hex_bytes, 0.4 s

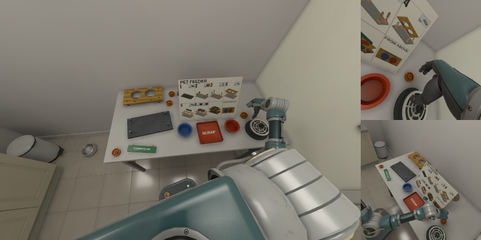R 459 642 438, 11 99 -3, 15 1 99, 72, tips 15 4 125, 24 90 126, 6 91 125, -10 40 66, -21 39 59. Base. Camera 800, 0 86 50, 100 0 0

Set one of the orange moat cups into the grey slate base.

788AACACC886735B293CD7FF7F2802800800800800800800800800800800800800800800800
